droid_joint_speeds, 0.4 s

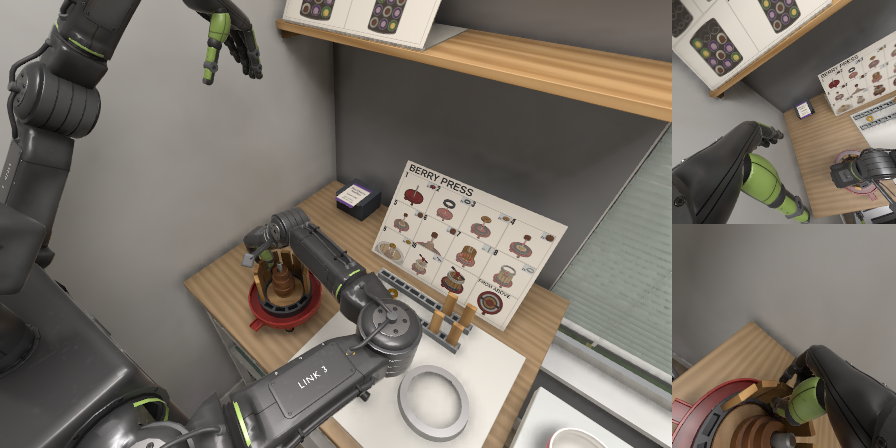R joints 85 24 -88 98 95 -51 -17, 433 63 1001, 2 6 -100, 4 100 6, 10, tips 16 29 124, 15 65 125, 7 44 69, -10 41 62, -22 39 55. L joints 137 3 -86 29 96 -113 33, 499 93 1439, -22 -3 -97, -97 -9 22, 96, tips 15 12 123, 21 -106 124, 4 -106 125, -13 -107 122, -28 -104 102. Torso joints 458. Base. Camera 107 -417 1651, 58 43 -69, 58 -81 -2

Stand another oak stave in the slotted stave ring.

[0.26, 0.11, 0.10, 0.12, 0.00, -0.14, 0.41, 0.86, -0.002, -0.005, 0.000, -0.003, 0.005, 0.000, 0.000, -0.003, 0.008, 0.000, 0.000, 0.005, 0.000, 0.000, 0.007, 0.00, 0.00, 0.00, 0.01, 0.00, 0.00, 0.01, 0.00, 0.000, 0.000, 0.000, 0.000, 0.000, 0.000, 0.000, 0.000, 0.000, 0.000, 0.000, 0.000, 0.000, 0.000, 0.000, 0.001, 0.000, 0.000, 0.000]
